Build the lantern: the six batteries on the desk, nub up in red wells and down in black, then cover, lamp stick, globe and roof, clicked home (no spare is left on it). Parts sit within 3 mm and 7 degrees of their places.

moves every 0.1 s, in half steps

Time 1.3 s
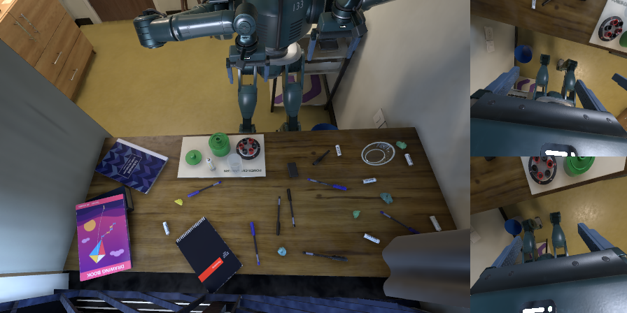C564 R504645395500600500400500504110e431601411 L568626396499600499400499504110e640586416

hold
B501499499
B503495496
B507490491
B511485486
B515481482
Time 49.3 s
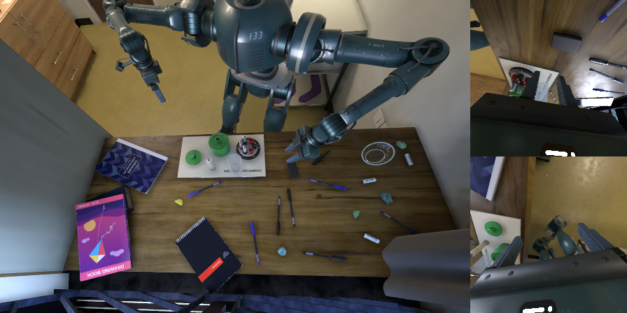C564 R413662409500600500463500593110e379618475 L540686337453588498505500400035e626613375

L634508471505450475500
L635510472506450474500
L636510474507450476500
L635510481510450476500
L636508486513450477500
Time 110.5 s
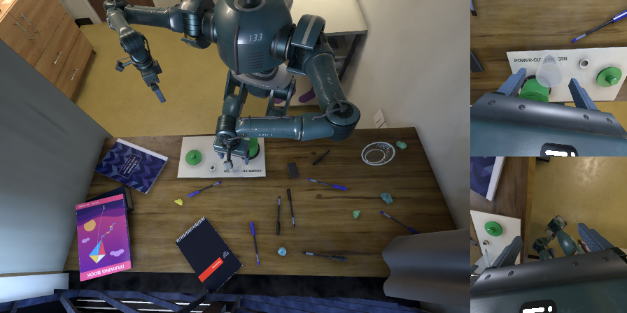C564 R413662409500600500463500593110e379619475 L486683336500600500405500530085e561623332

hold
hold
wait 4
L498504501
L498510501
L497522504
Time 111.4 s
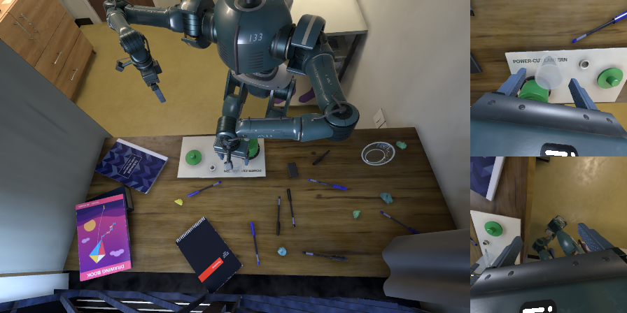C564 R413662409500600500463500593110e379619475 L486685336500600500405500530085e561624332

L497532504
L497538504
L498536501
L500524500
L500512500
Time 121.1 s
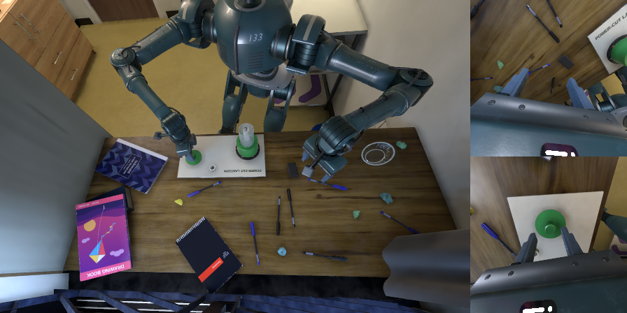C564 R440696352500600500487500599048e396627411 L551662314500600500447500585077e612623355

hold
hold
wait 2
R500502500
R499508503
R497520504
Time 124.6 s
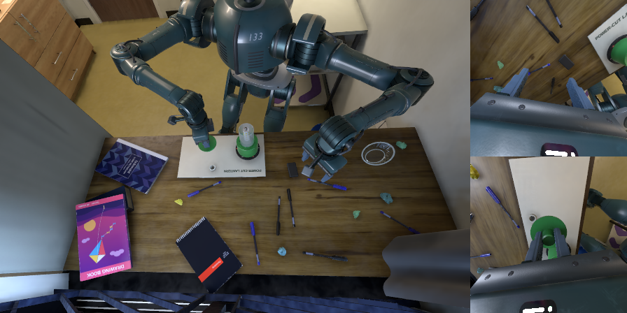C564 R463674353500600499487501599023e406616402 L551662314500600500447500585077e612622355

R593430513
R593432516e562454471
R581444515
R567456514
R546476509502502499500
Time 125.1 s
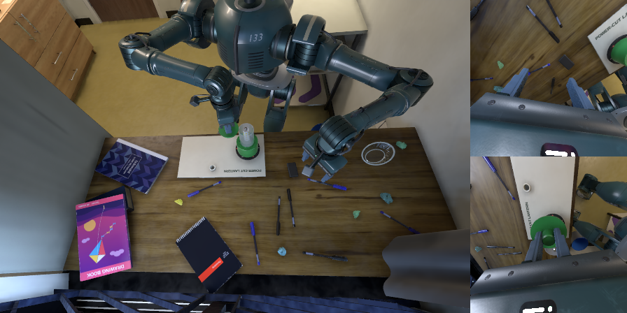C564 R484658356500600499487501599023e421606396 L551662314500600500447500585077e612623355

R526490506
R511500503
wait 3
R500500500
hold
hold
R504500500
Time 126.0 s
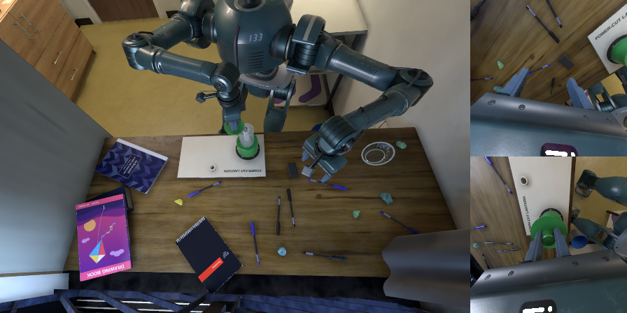C564 R488657357500600500488500599023e423605394 L551662314500600500447500585077e612623355

R507500501
R517502502
R527504504
R535506506
R537508505
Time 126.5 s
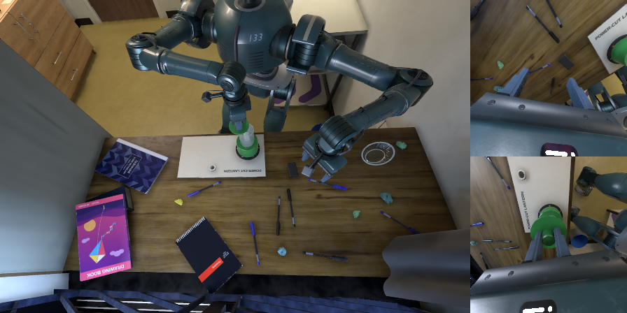C564 R493658358500600500488500599023e427605393 L551662314500600500447500585077e612623355

R530514504
R522520504
R512518501
R504514500
hold
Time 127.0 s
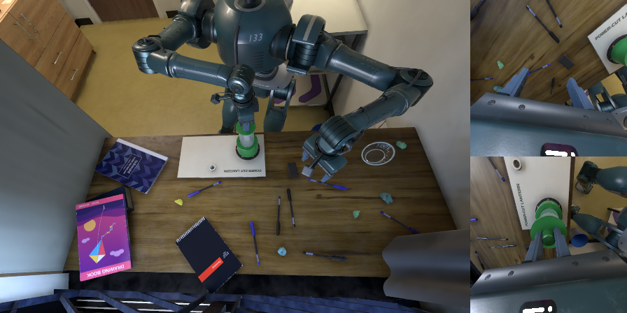C564 R498662358500600500488500599023e431607391 L551662314500600500447500585077e612623355

hold
hold
R500502500
R500508500
R500512500
R501512502
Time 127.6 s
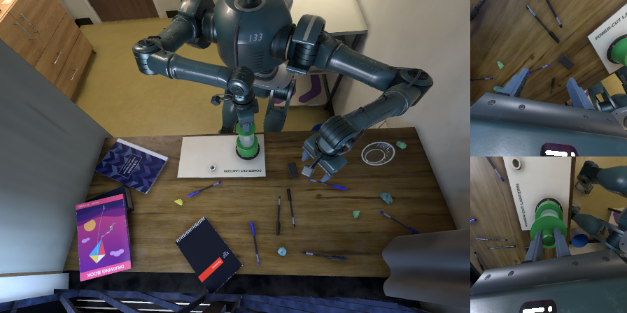C564 R498664358500600500488500599023e431608391 L551662314500600500447500585077e612623355

R501512502
R501512502
R500512500
R500512500
R500512500
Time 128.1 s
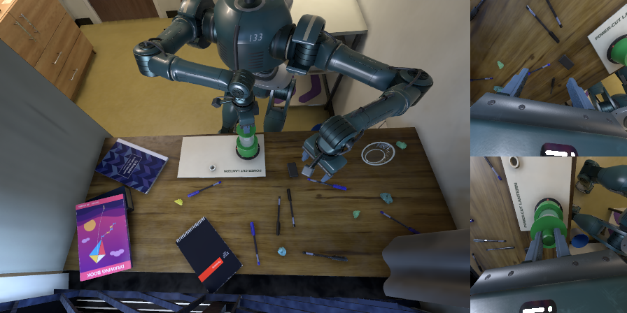C564 R499666359500600500488500599023e430609390 L551662314500600500447500585077e612623355

R497516499
R497522499
R497526499
R497530499
R497536499
R498540501
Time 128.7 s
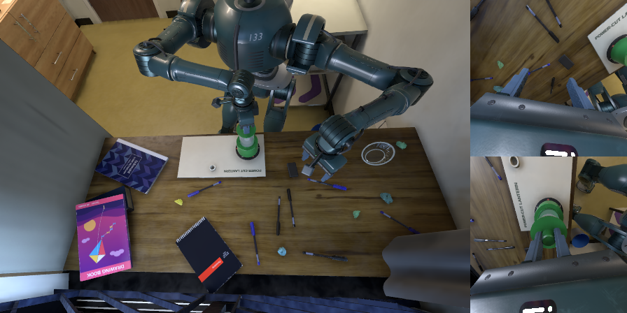C564 R498667359501600499488501599023e430609390 L551662314500600500447500585077e612623355

R498542501
R499502498500500500500
hold
hold
hold
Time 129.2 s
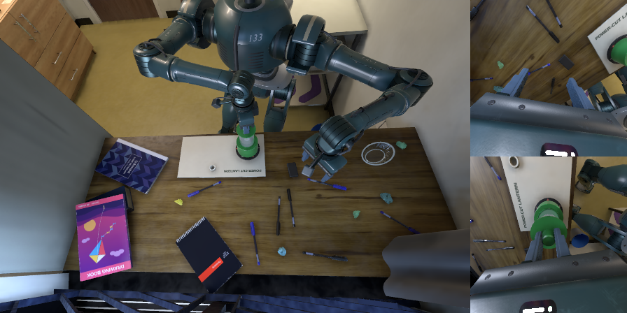C564 R498667359500600500488500599023e430610390 L551662314500600500447500585077e612623355

hold
hold
R500498500501500502500 L500502500
R500494500
R500492500
hold
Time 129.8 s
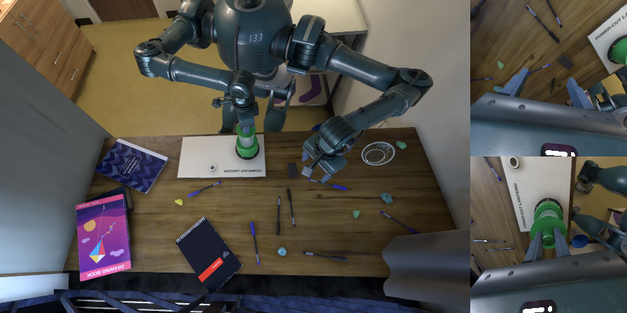C564 R498666359500600500488500599023e431609390 L551662314500600500447500585077e612623355

hold
hold
R500500500
R500502500500500500520
R500502500
hold
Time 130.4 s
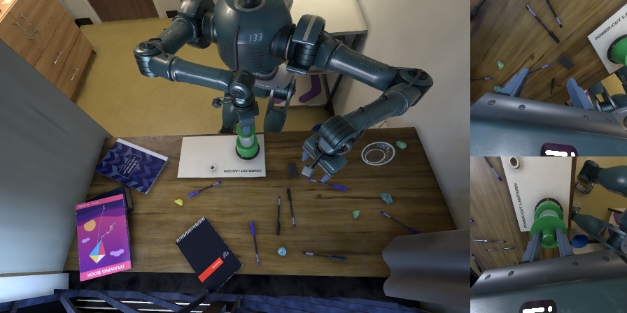C564 R498666359500600500488500599034e431609390 L551662314500600500447500585077e612623355

hold
hold
R498498501
R500490500
R500472500
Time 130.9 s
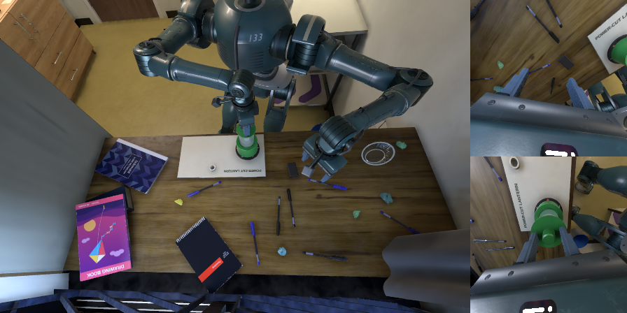C564 R498665358500600500488500599043e431609390 L551662314500600500447500585077e612623355

R499456503
R494446515
R487446530
R478456553
R469468569
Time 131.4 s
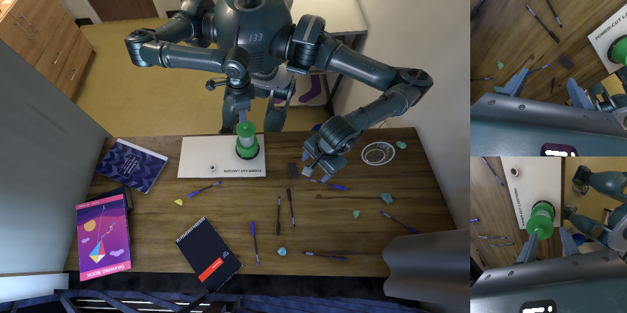C564 R495653366500600500488500599043e427603394 L551662314500600500447500585077e612623355

R468478576
R472484570500500500500
R481490549
R489494526
R496498509
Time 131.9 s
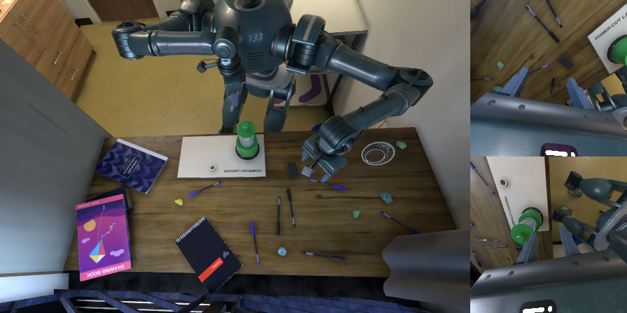C564 R490649379500600500488500599043e418600400 L551662314500600500447500585077e612623355

R499500503
hold
hold
hold
hold
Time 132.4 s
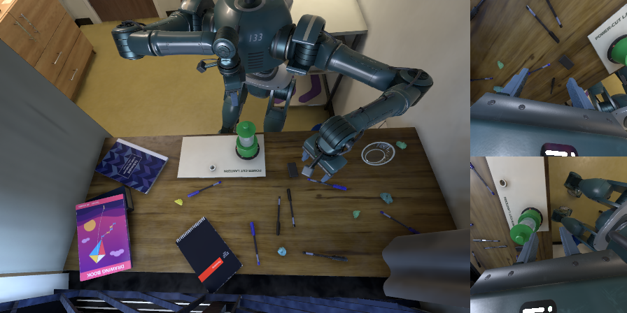C564 R490649379500600500488500599043e418600400 L551662314500600500447500585077e612623355

hold
hold
hold
hold
hold
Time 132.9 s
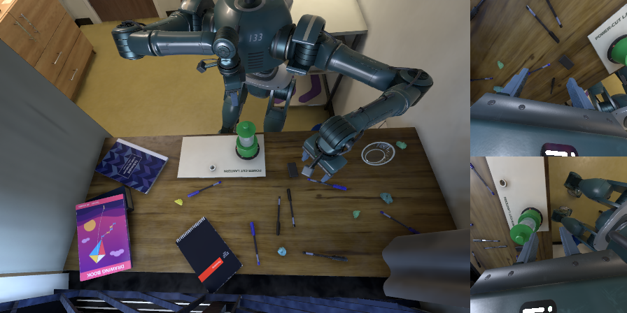C564 R490649379500600500488500599043e418600400 L551662314500600500447500585077e612623355

done
